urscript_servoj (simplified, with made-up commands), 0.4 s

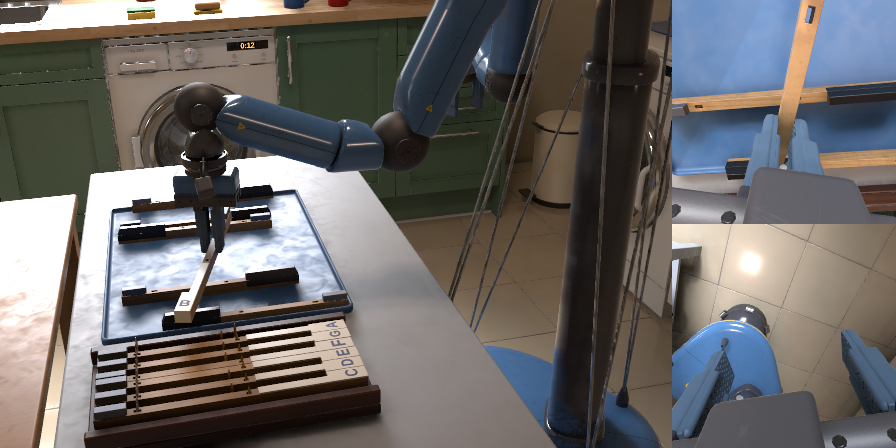R joints 65 -2 112 0 -110 -37, 221 -519 55, 0 0 -100, -48 -88 0, 94. L joints 30 18 93 0 -112 -105, 478 445 97, 0 0 -100, -97 -25 0, 12. Torso joints 665. Base. Camera -57 1472 658, 27 -86 -42, -96 -29 -2
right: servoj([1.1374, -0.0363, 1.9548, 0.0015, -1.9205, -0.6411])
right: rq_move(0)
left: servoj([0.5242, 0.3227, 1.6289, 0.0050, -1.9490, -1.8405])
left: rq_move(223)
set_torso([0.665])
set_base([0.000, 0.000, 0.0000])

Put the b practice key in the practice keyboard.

left: servoj([0.6002, 0.3487, 1.5892, -0.0031, -1.9391, -1.4876])
left: rq_move(255)
set_base([0.000, 0.000, -0.0002])
